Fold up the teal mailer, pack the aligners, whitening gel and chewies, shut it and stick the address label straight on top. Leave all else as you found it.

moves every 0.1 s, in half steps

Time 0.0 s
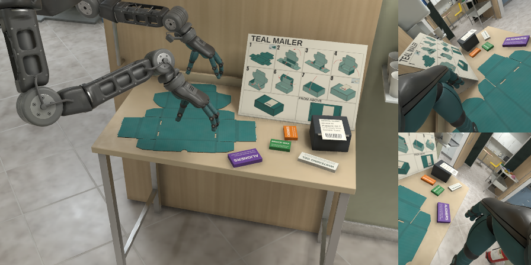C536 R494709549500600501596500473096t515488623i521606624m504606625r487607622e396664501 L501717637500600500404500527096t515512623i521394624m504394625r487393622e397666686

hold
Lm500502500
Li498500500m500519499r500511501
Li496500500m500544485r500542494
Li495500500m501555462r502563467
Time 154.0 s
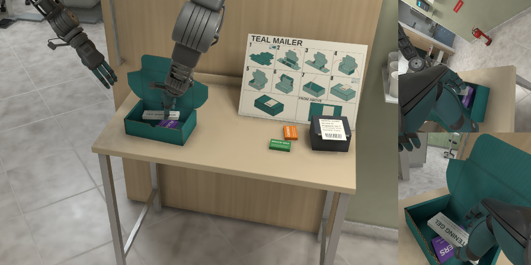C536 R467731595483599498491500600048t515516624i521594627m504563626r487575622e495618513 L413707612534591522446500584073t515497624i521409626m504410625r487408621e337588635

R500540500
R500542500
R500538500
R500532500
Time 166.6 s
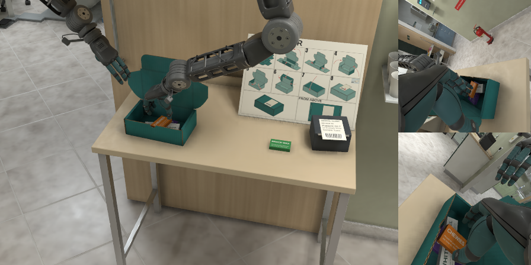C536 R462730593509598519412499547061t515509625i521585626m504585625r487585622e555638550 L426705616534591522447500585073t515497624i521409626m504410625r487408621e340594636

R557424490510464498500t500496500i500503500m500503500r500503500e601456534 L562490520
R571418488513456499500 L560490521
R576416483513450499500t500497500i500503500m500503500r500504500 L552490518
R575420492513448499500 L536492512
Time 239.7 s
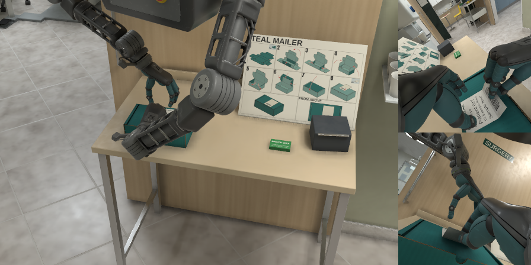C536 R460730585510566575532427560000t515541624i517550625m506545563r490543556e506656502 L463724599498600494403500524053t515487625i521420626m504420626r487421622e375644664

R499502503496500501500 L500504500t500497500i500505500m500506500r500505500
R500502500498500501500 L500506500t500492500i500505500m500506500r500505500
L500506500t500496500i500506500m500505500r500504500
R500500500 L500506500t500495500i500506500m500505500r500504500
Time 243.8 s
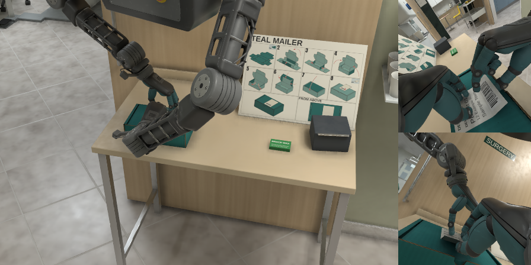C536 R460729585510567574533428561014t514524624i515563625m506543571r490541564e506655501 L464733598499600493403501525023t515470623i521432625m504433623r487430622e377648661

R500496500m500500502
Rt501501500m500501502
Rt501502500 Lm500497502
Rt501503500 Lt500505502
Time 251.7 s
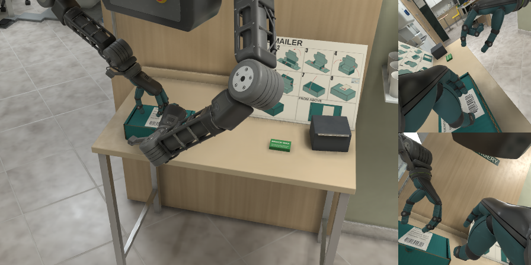C536 R476714557510567574532428561029t515516625i515578626m506543575r490540566e528641484 L453724587498600494403500525045t515483624i521423625m504421626r487423622e370644656

L400448520t500504500i500497500m500499499r500497500
L398454521i500498500m500499500r500498500
L415464517
L437476511
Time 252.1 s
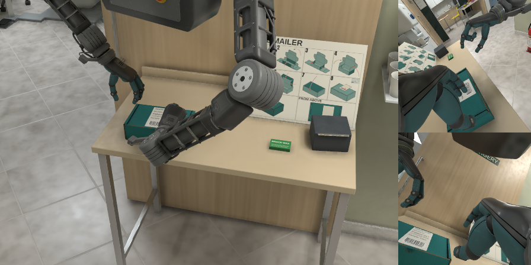C536 R476714557510567574533428561029t515516625i515578626m506543575r490540566e528641484 L433714591498600494403500525051t515486624i521420625m504420625r487419622e359621661

L466486507
L485494503
hold
hold
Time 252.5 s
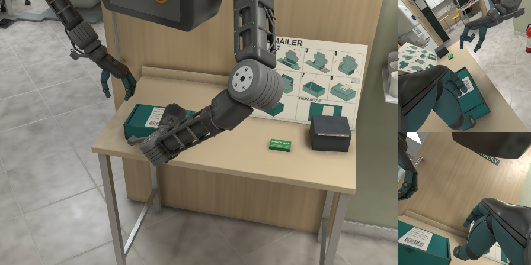C536 R476714557510567574532428561029t515516625i515578626m506543575r490540566e528641484 L428712592498600493403500525052t515486624i521420625m504420625r487419622e358616662

hold
hold
hold
hold
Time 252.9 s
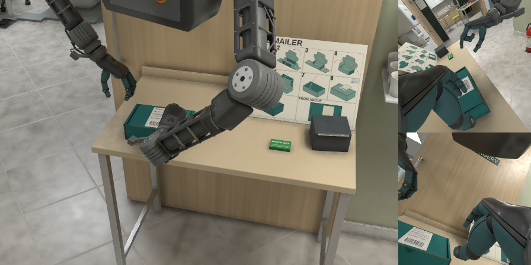C536 R476714557510567574533428561029t515516625i515578626m506543575r490540566e528641484 L428712592498600494403500525052t515486624i521420625m504420625r487419622e358616662

hold
hold
hold
hold
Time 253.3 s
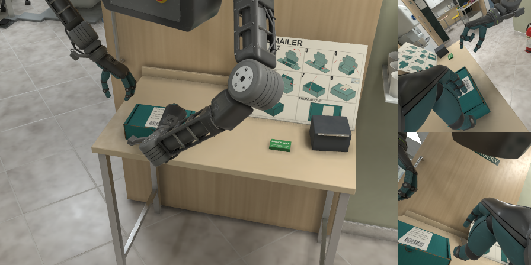C536 R476714557510567574533428561029t515516625i515578626m506543575r490540566e528641484 L428712592498600494403500525052t515486624i521420625m504420625r487419622e358616662

done
